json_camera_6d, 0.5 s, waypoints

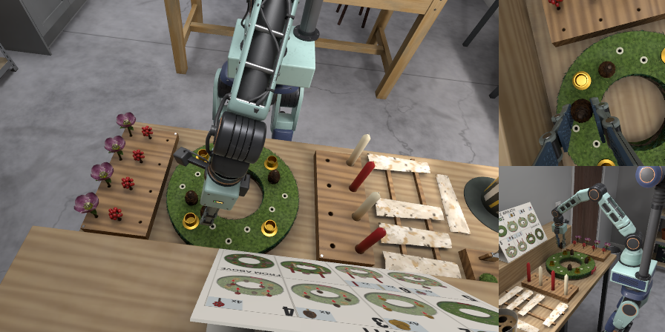R -93 102 659, -28 51 81, 8 -83 55, 31. Base. Camera 716, 7 -55 -83
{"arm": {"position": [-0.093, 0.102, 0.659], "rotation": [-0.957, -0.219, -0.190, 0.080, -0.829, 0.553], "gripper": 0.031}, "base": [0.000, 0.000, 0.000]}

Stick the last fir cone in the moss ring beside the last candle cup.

{"arm": {"position": [-0.003, 0.117, 0.673], "rotation": [-0.958, -0.211, -0.194, 0.071, -0.830, 0.553], "gripper": 0.025}, "base": [0.000, 0.000, 0.000]}
